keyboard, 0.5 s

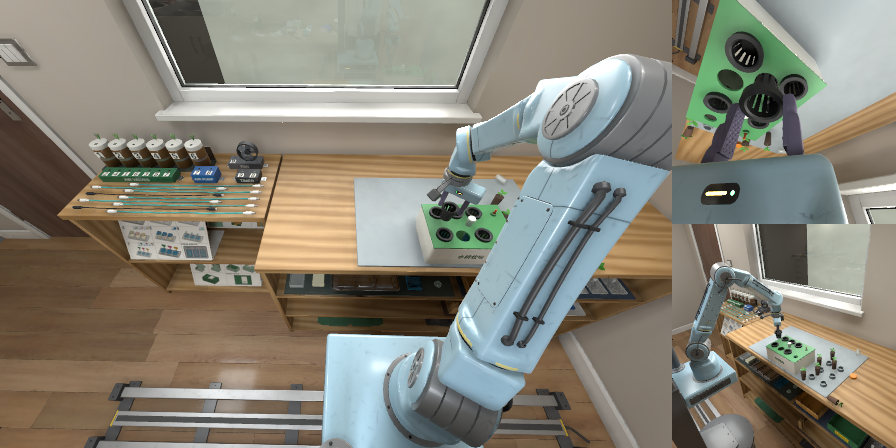R 316 504 490, -1 100 0, -78 -1 63, 46. Base. Camera 698, 0 78 63, 100 0 0

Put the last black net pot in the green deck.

> d56 f18 s32 e11 x5
